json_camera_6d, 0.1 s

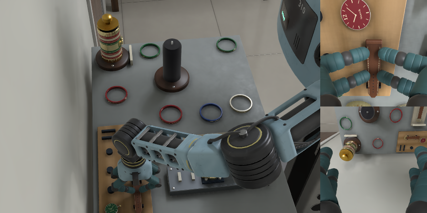R -31 -331 1105, 2 64 77, 10 76 -64, 112, tips 19 -66 131, 19 66 131, -19 66 131, -19 -66 131. L -61 210 1180, 1 64 77, 99 -9 5, 9, tips 19 13 109, 19 -13 109, -19 -12 109, -19 12 109. Base. Camera 1057, -2 -64 -77
{"right": {"position": [-0.031, -0.331, 1.105], "rotation": [0.995, -0.088, 0.051, 0.100, 0.764, -0.637], "gripper": 0.112, "thumb": [0.019, -0.066, 0.131], "index": [0.019, 0.066, 0.131], "middle": [-0.019, 0.066, 0.131], "ring": [-0.019, -0.066, 0.131]}, "left": {"position": [-0.061, 0.210, 1.180], "rotation": [-0.101, -0.767, 0.633, 0.995, -0.087, 0.054], "gripper": 0.009, "thumb": [0.019, 0.013, 0.109], "index": [0.019, -0.013, 0.109], "middle": [-0.019, -0.012, 0.109], "ring": [-0.019, 0.012, 0.109]}, "base": [0.000, 0.000, 0.000]}

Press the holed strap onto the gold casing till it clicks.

{"right": {"position": [-0.031, -0.330, 1.105], "rotation": [0.995, -0.088, 0.051, 0.100, 0.764, -0.637], "gripper": 0.112, "thumb": [0.019, -0.066, 0.131], "index": [0.019, 0.066, 0.131], "middle": [-0.019, 0.066, 0.131], "ring": [-0.019, -0.066, 0.131]}, "left": {"position": [-0.061, 0.211, 1.181], "rotation": [-0.101, -0.762, 0.640, 0.995, -0.087, 0.054], "gripper": 0.000, "thumb": [0.019, 0.010, 0.107], "index": [0.019, -0.008, 0.106], "middle": [-0.019, -0.007, 0.106], "ring": [-0.019, 0.007, 0.106]}, "base": [0.000, 0.000, 0.000]}
